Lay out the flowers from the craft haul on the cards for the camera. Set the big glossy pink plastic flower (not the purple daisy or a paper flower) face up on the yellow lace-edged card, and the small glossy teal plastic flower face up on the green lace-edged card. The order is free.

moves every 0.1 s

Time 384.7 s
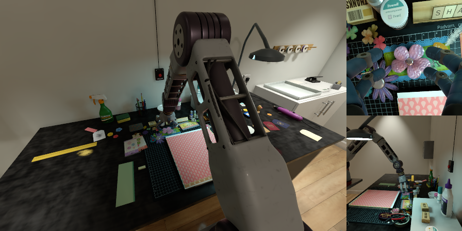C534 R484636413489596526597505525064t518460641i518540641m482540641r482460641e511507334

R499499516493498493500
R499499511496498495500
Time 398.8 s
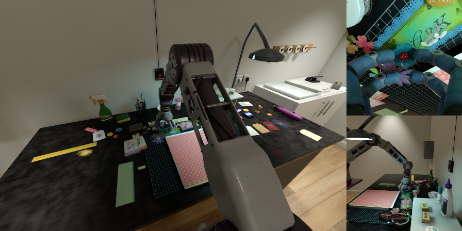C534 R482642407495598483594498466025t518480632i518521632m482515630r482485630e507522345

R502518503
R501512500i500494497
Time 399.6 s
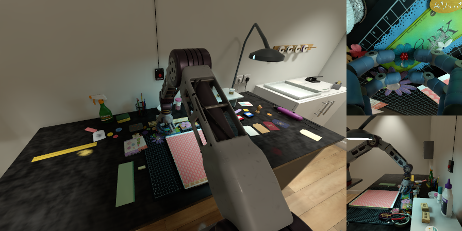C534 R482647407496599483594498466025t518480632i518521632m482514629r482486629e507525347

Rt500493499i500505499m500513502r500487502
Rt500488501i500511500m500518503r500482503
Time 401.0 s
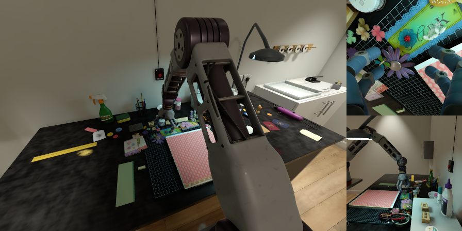C534 R482632403486599502595514473076t518455646i518547646m482545646r482455645e511509336

R501485483518495506500t500492500i500507501m500510502r500490502
R501489482518494503500t500495500i500505500
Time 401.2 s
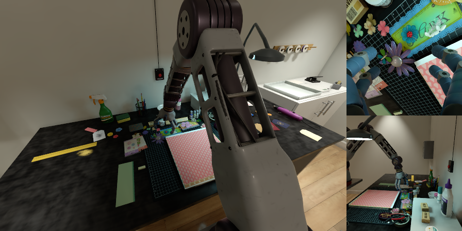C534 R482629400482597514595521478086t518449646i518551647m482552647r482448647e513502329

R502491481518494501500t500497500
R501493481518494499500
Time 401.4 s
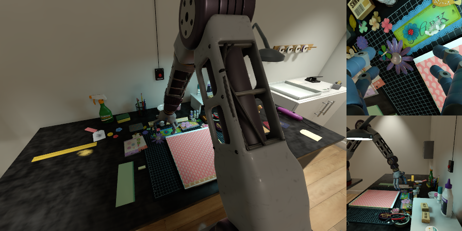C534 R483627396480595526596524486089t518448646i518553646m482553647r482447647e514496323

R501493481518494497500
R501493482517493494500
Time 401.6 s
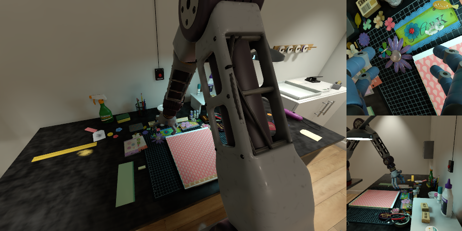C534 R483625393481591537597523493089t518447646i518553646m482553647r482447647e514492318

R501493482516493493500
R500493482516493492500
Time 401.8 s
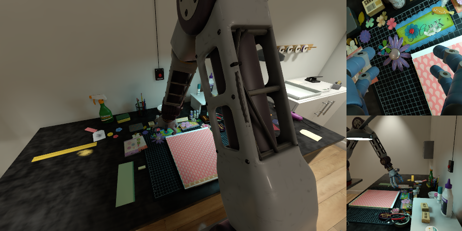C534 R483624389484587546598518501089t518447646i518553646m482553647r482447647e513490314

R501493482515494491500
R501494482514495490500
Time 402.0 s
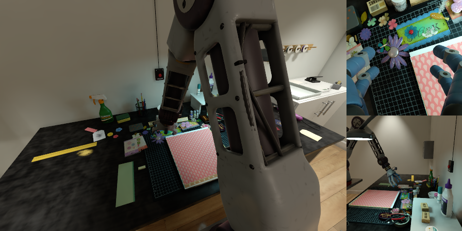C534 R483622386487583555599511507089t518447646i518553646m482553647r482447647e511488310

R501494483512495491500
R501495485508496493500
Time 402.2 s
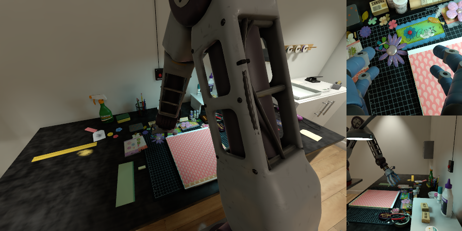C534 R484620383490579561599504511089t518447646i518553646m482553647r482447647e510487307

R500495489506497495500
R500497494503498497500
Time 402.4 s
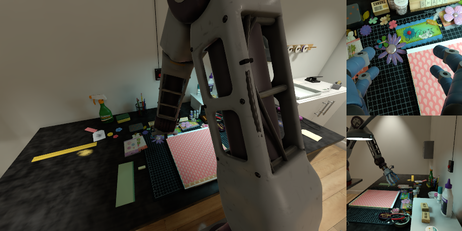C534 R483619381491577564599500513089t518447646i518553646m482553647r482447647e509486305

hold
hold
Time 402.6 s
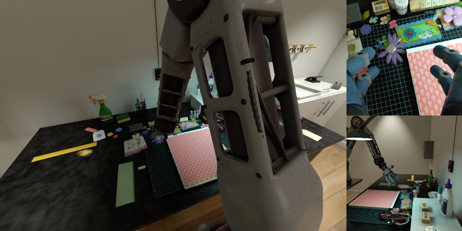C534 R484619380491577564599500514089t518447646i518553646m482553647r482447647e509486305

hold
hold
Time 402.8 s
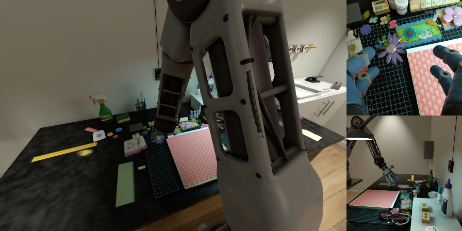C534 R484619381491577564599500514089t518447646i518553646m482553647r482447647e509486305

hold
hold
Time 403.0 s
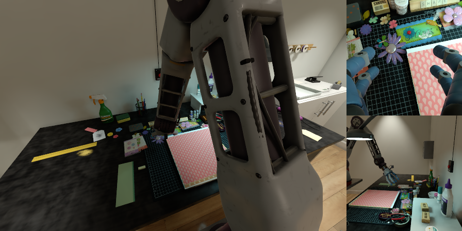C534 R484619381491577564599500514089t518447646i518553646m482553647r482447647e509486305

hold
hold
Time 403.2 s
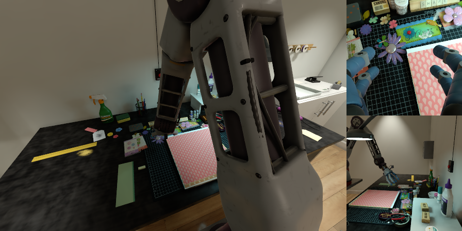C534 R484619381491577564599500514089t518447646i518553646m482553647r482447647e509486305

done
